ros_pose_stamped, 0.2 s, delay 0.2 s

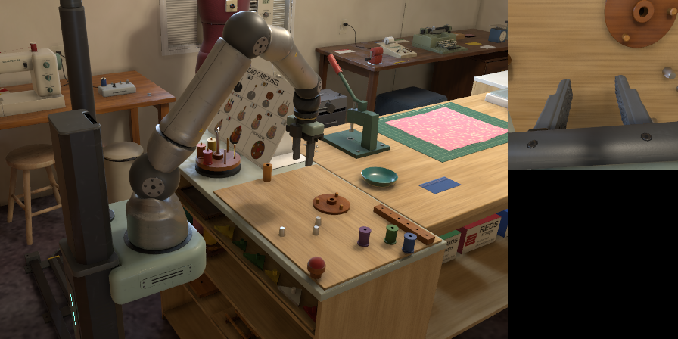R 521 70 148, 0 0 -100, 10 -99 0, 44. Base. Camera -342 -1039 786, 48 76 -44, 85 -52 3
pose: {position: {x: 0.5213, y: 0.0705, z: 0.1481}, orientation: {x: -0.999, y: -0.051, z: -0.001, w: 0.001}}
gripper: {position: 0.0439}
base: {forward: 0.0000, left: 0.0000, turn_left: 0.000}

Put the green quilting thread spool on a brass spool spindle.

pose: {position: {x: 0.5474, y: -0.0273, z: 0.1341}, orientation: {x: -0.998, y: -0.064, z: -0.001, w: 0.000}}
base: {forward: 0.0000, left: 0.0002, turn_left: 0.000}
